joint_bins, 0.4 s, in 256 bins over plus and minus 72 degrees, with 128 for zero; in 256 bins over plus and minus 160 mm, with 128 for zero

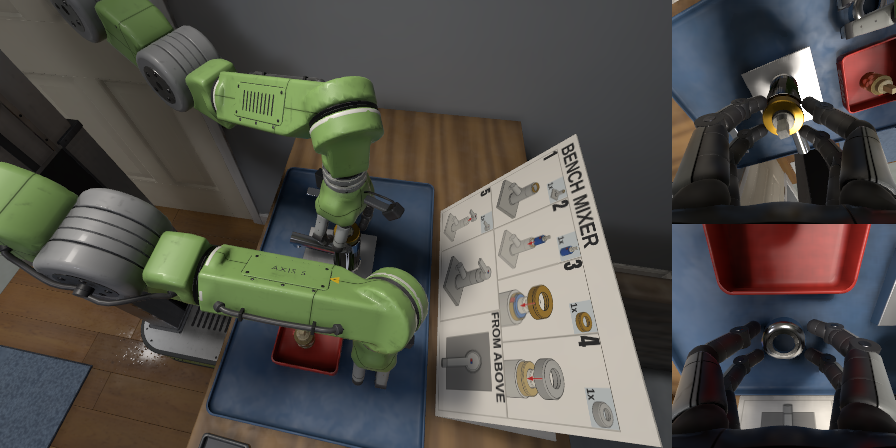R joints -1 39 4 41 148 102 59, 629 -193 848, -1 -1 -100, -1 100 -1, 49, tips 18 -32 147, 18 33 147, -18 32 146, -18 -33 147. L joints -25 20 35 51 130 134 -137, 555 -23 968, 0 0 -100, -38 -92 -1, 36, tips 19 26 146, 18 -26 147, -18 -27 147, -18 27 146. Torso joints 811. Base. Camera 607 -305 1463, -13 51 -85, 98 18 -4

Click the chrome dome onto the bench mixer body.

128 130 127 126 129 126 129 70 128 133 128 128 124 128 128 124 128 128 132 128 128 132 117 137 125 132 204 87 128 128 128 128 127 128 128 128 128 128 128 128 128 128 128 128
